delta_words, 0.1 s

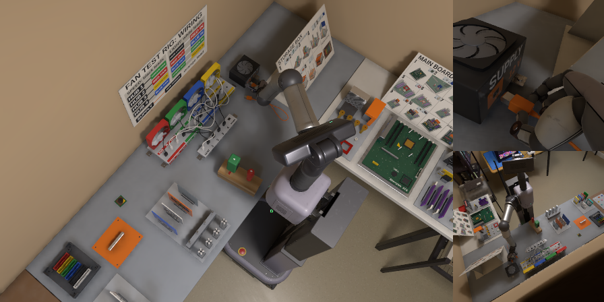R 214 1623 976, -45 83 34, 65 3 76, 4, tips 16 30 90, 15 53 92, 5 38 52, -9 36 47. Base. Camera 2443, 4 93 36, 100 -5 0

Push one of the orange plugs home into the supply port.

R left 1 up 1 away 5 tipnear 1 ccw 6 close 4t504528473i509469471m500500500r500500500 B500500500
